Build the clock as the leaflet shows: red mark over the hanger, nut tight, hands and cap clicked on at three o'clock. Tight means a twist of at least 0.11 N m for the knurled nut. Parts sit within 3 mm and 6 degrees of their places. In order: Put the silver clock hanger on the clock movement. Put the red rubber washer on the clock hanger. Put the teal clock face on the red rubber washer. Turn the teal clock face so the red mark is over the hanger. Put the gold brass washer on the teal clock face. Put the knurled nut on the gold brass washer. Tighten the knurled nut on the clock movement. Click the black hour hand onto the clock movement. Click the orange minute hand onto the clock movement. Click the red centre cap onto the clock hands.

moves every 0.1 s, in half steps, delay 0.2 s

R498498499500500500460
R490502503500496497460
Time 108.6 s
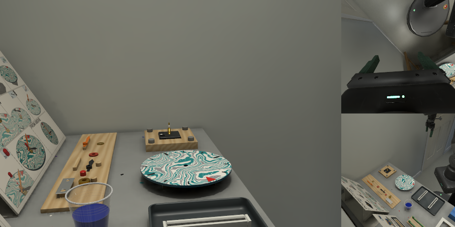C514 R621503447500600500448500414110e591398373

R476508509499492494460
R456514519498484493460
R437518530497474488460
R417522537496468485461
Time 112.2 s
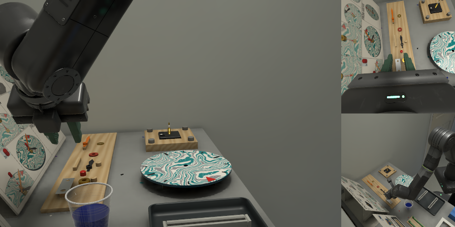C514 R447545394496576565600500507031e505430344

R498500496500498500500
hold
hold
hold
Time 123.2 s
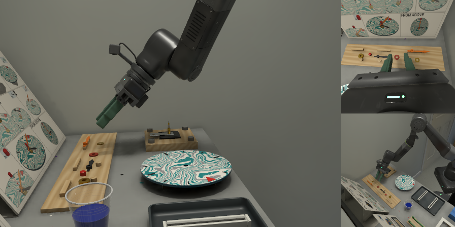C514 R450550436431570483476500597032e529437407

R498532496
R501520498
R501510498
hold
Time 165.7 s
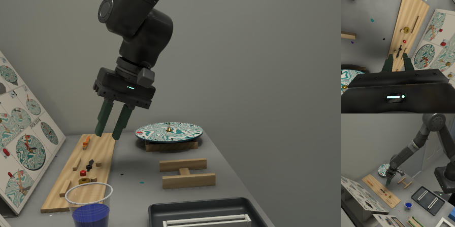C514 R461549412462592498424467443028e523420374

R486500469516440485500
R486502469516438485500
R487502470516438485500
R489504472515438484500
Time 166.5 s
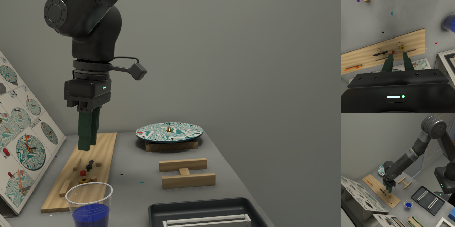C514 R455551400488599497496496400028e514424366

R499532492504480491500
R501532496502490494500
R501524498
hold
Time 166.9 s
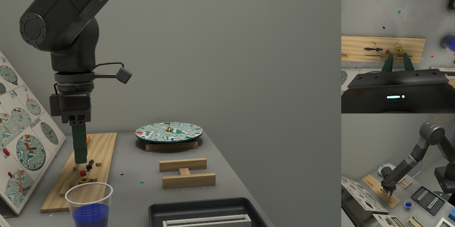C514 R453557397500600500524500403028e507431364

R503502500
hold
hold
hold
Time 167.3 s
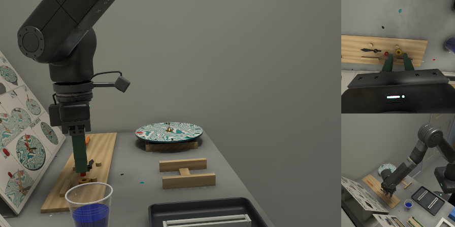C514 R453559396500600500524500403028e506432364

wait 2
R504510501
R506522499
R506526499
R504522498
R503518500
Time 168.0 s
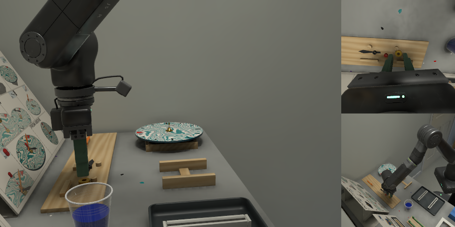C514 R454563396500600500524500403028e505434364

R503512500
R502506501
hold
hold
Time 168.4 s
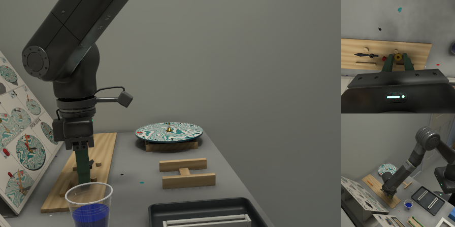C514 R454567396500600500524500403028e503436365

R501498498500502500485
hold
hold
hold
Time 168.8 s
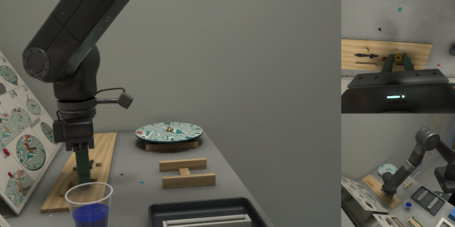C514 R454567396500600500524500403028e503436365

hold
hold
R502480501
R502458501499498502490
R506434505499496502500
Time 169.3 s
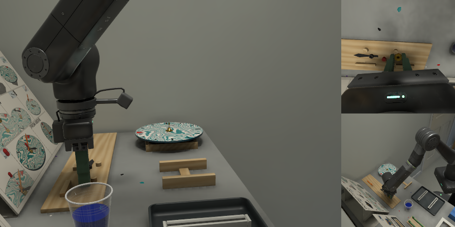C514 R454565396500600500523500403020e504435365

R514420515500488500500
R534438551501460498500
R555468586501434498500
R566490605500422500500
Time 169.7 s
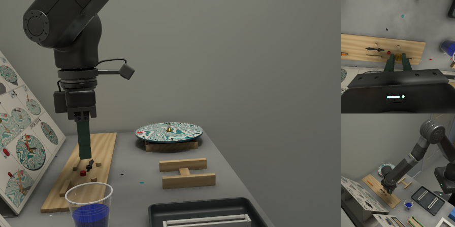C514 R458551401500600500538500408020e512426366

R569496607500418500500
R569498607500416500500
R569498607503416500500
R569498607503416500500
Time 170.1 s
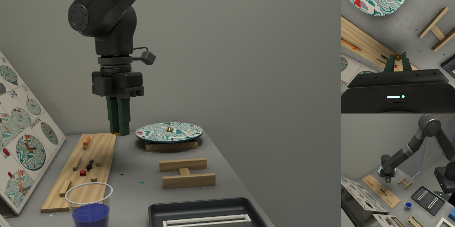C514 R472550425500600499585500447020e519425380

R567498603503418500500
R561500596500424500500
R555500586500432500500
R546502569503444500500
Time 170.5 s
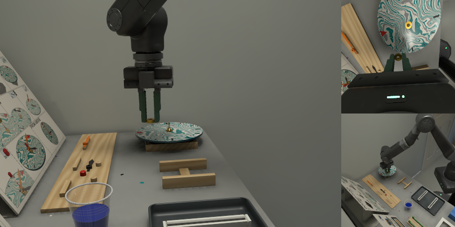C514 R485550445500600500600500499020e525427390

R535504554503456500500
R522510531500474500500
R510514513500488500500
hold
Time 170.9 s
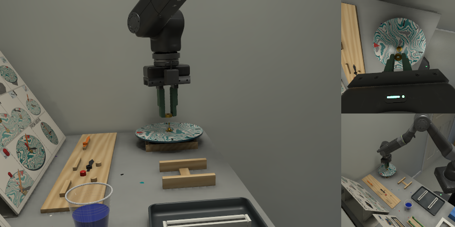C514 R495551461500600500593500538020e529431400

R501502498
hold
hold
hold
hold
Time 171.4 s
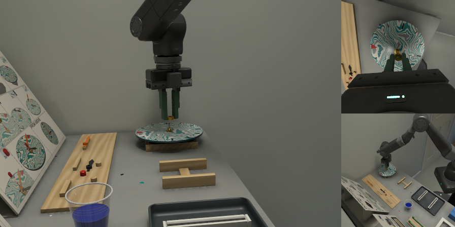C514 R495553461500600500592500539020e529432401

hold
R500500497
R496504499
R496508499
R498508499
R500508500
R501508498
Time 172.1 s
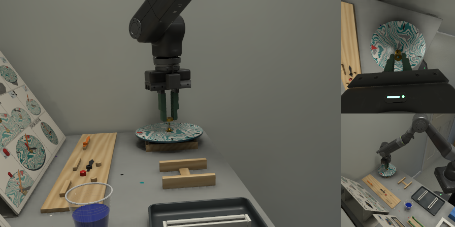C514 R494554461500600500592500539020e528433402

R501508498
R501510498
R501510498
R501510498
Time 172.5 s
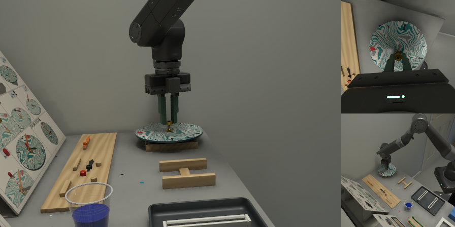C514 R494556461500600500592500539020e527434403

R501510498
R501508498
R501506498
hold
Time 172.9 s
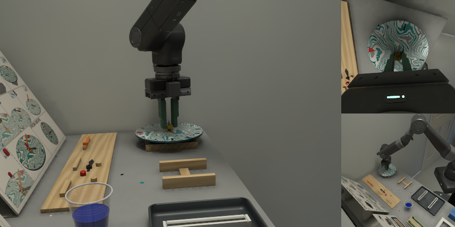C514 R495559461500600500592500539020e527435403

hold
R500502500500526500500
R501502498500556500500
R501502498502584501500
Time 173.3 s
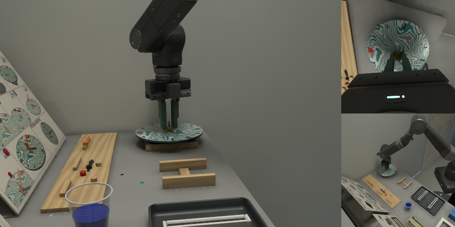C514 R495559461500600500592500539020e527436403

R500502500502604501500
R500502500500612500500
R498502499500614500500
R498502499500616500500
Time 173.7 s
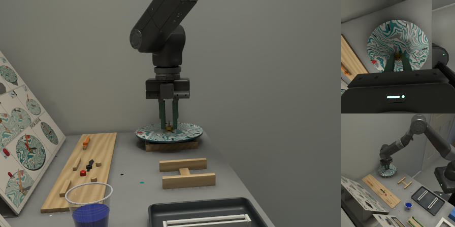C514 R495559461500600501598500481020e527436403

R498502499500616500500
R500502500502614501500
R500502500502614501500
R500502500500614500500
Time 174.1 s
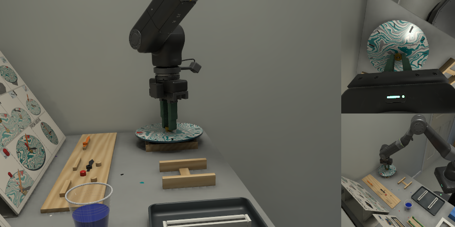C514 R495559461501600500539500408020e527436403

R500502500500614500500
R500502500502614501500
R500502500502614501500
R500502500502616501500
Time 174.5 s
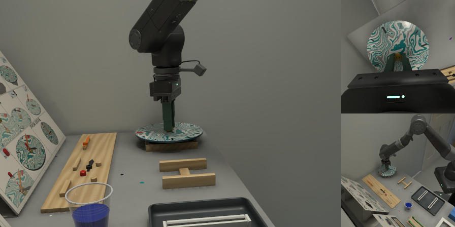C514 R495559461501600500465500406020e526436403

R500502500502616501500
R500502500500614500500
R500502500500614500500
R500502500502614501500
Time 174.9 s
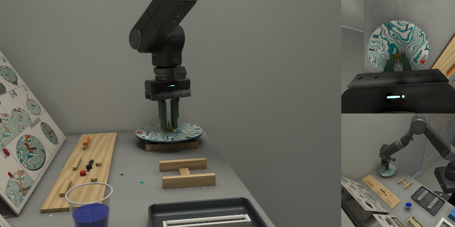C514 R495560461500600500406500466020e527436403

R500502500502614501500
R502502501502616501500
R502502501502616501500
R502502501500614500500
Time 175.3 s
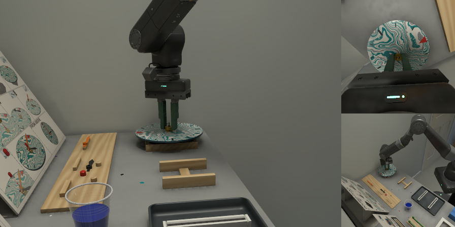C514 R494560461500600500419500559020e527436403

R502502501500614500500
R502502501502614501500
R502502501502612501500
R500502500500594500500
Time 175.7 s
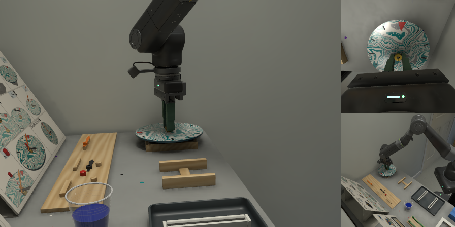C514 R494560461500600500493500600020e527436403

R501502498500568500500
R501502498500538500500
hold
hold
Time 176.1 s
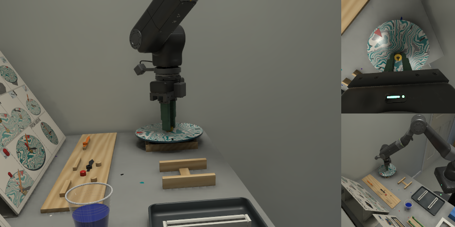C514 R494560461499600500552500586020e527436403

R501498498
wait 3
R501498498500500500515
R501498498500500500509
hold
hold
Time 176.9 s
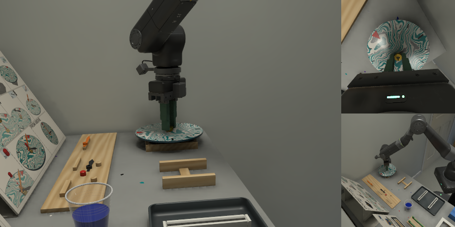C514 R494560461499600500554500584020e527436403

hold
hold
R501498498500498500500
R501500498502478501500
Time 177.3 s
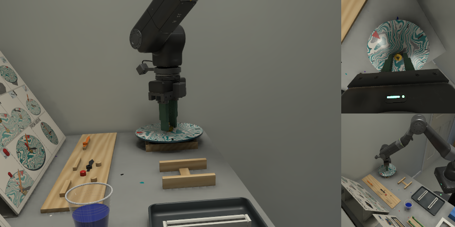C514 R494560461499600500554501584029e527436403

R501504498502452501500
R501502498501424498500
R501500498501400498500
R500498497500388500500
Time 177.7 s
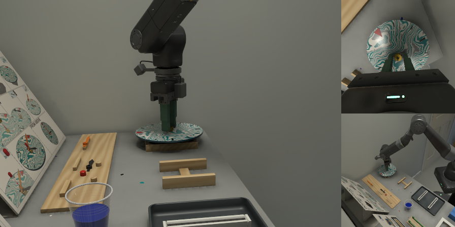C514 R494560461499600500538500593029e527436404

R501498498500384500500
R501500498500384500500
R501500498500386500500
R501498498500386500500
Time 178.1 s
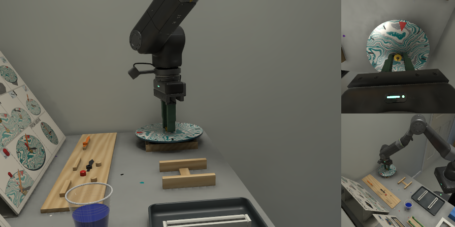C514 R494560461500600500448500585029e527436404

R501498498500384500500
R501498498500384500500
R501498498500386500500
R501498498500386500500
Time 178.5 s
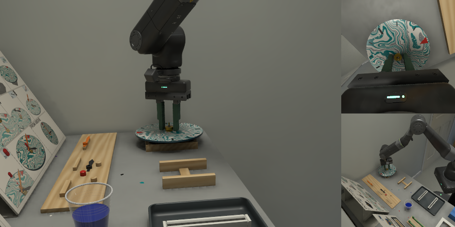C514 R494560461500600500403500525029e527436404

R501498498500384500500
R500498497500384500500
R500500497502386501500
R501500498502386501500
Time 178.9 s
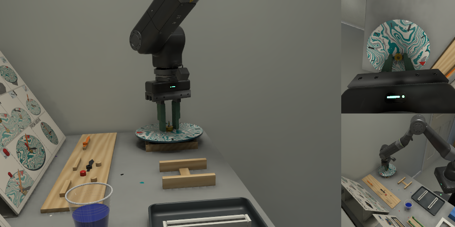C514 R495560461500600499419500441029e527436404

R501498498501384498500
R501498498501384498500
R501498498500386500500
R501498498500386500500
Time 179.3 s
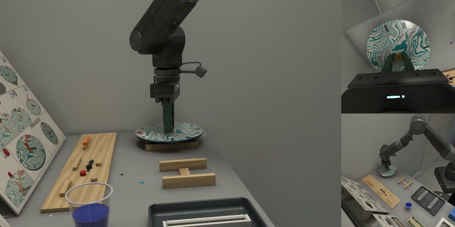C514 R494560461500600500506500400029e526436404

R501498498500386500500
R500498497500384500500
R501498498502384501500
R501498498502386501500
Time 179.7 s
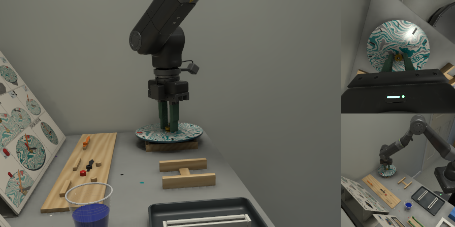C514 R495560461500600500581500441029e526436404

R501498498500388500500
R500498497500402500500
R501498498500424500483
R501498498500456500500
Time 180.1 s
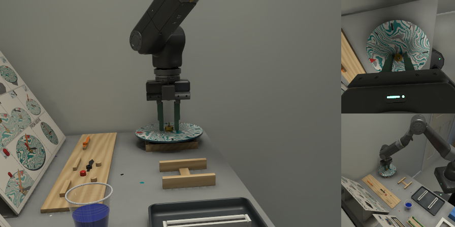C514 R494560461500600500597500522029e526436404

hold
hold
hold
hold
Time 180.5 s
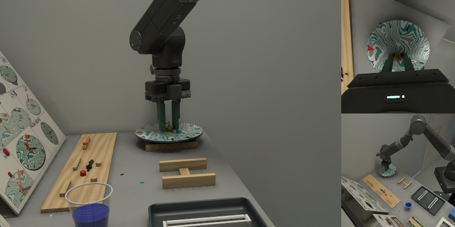C514 R494560461500600500588500548020e526436404

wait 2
R501498498500526500500
R501498498500556500500
R501498498502584501500
R501498498502606501500
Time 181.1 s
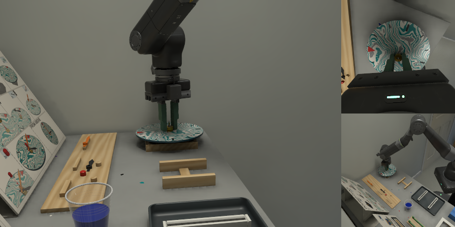C514 R494560461500600500594500535020e526436404

R500498497500614500500
R500498497500614500500
R501498498500614500500
R501498498500616500500
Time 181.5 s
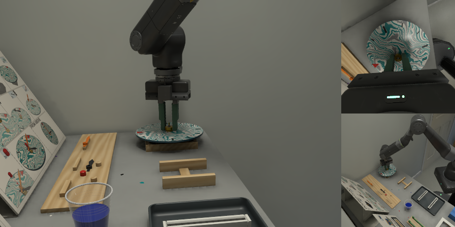C514 R495560461500600500591500457020e526436404

R500498500500616500500
R498498499502614501500
R498498499502614501500
R500498500502616501500
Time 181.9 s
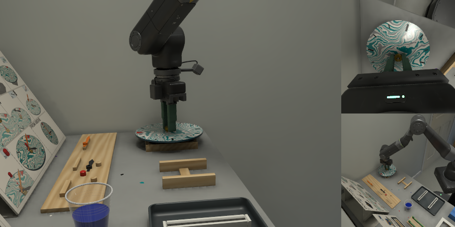C514 R495560461501600500525500403020e526436404

R499498502502616501500
R499498502500614500500
R499498502502614501500
R499500502502616501500
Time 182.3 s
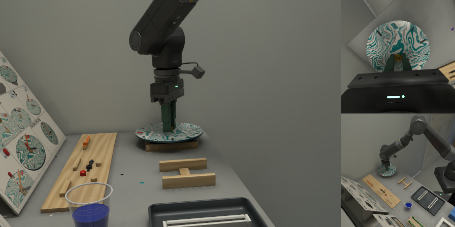C514 R495560461501600500450500414020e526436404

R500500503502616501500
R500500503502614501500
R500500503502614501500
R500500503502616501500
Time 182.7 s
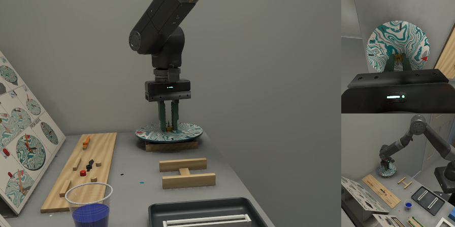C514 R494560461500600499400500495020e526437404

R502500504502616501500
R503500502502614501500
R503500502500614500500
R503500502500616500500
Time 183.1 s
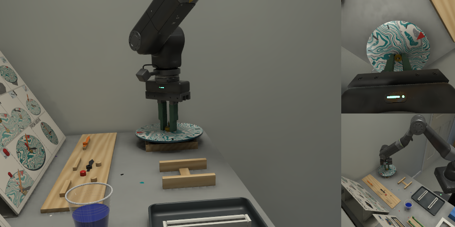C514 R494561461500600499432500574020e526436404

R503500502501616498500
R504500501501612498500
R503500500502592501500
R503500500502568501500
